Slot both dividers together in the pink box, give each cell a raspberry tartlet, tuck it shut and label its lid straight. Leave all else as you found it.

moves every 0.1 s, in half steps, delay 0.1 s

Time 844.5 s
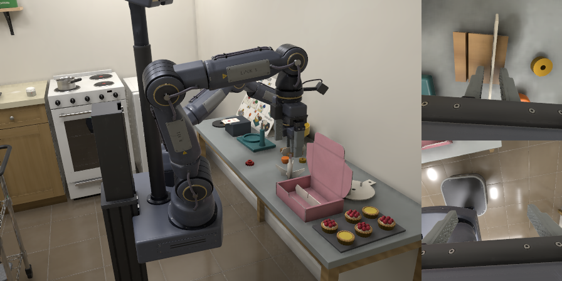C522 R544601484500600500525500403110e467551470 L585687669509600503534500406023e516592640

L498498499500500500476
hold
hold
hold
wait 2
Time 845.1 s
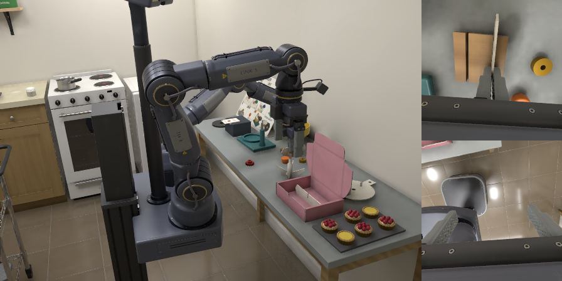C522 R544601484500600500525500403110e467551470 L585687669508600503534500406002e516592640

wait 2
L498476499
L497450497
L494422486
L486412470
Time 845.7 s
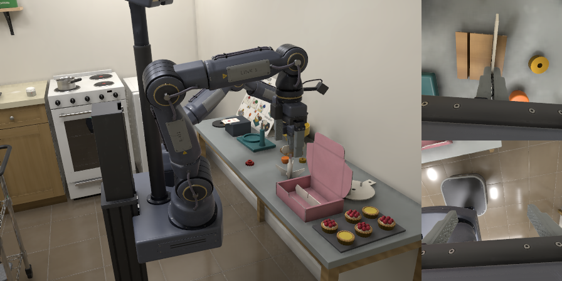C522 R544601484500600500525500403110e467551470 L585683668509600503534500406001e515589639

L477414446
L468426429
L462438416
L459444411
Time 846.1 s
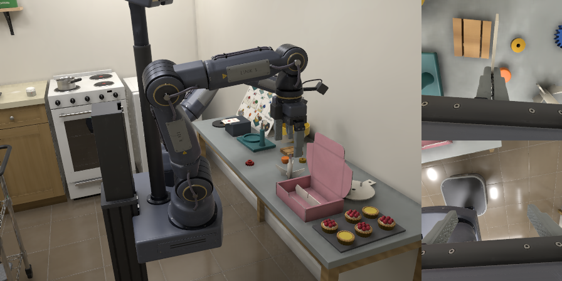C522 R544601484500600500525500403110e467551470 L581666658509600503534500406001e508576634

L458450409
L456456408
L455464406
L454470401
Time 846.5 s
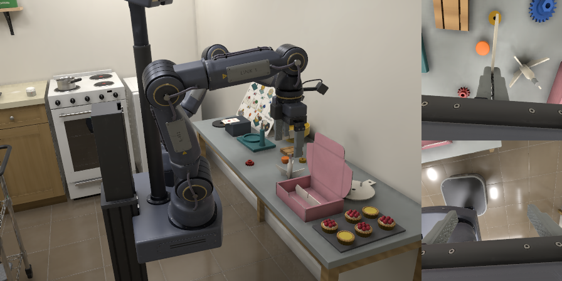C522 R544601484500600500525500403110e468551470 L572656640509600503534500406001e498563626

L457478400
L459484400
L464492396
L469496393
